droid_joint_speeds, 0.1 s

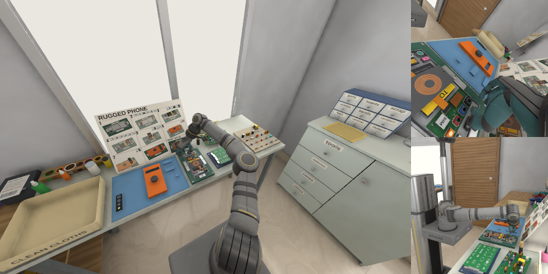R joints 50 81 95 64 -49 87 -71, 544 -22 878, -2 -1 -100, 3 100 -1, 13, tips 14 22 91, 14 57 91, 5 37 62. Torso joints 455. Base. Camera 16 119 1439, 69 -35 -63, -46 -89 0

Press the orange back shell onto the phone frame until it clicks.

[0.41, -0.16, -0.03, 0.88, -0.06, -0.78, 0.98, 0.69, 0.000, 0.000, 0.000, 0.000, 0.000, 0.000, 0.000, 0.000, 0.000, 0.001, 0.000, 0.000, 0.00]
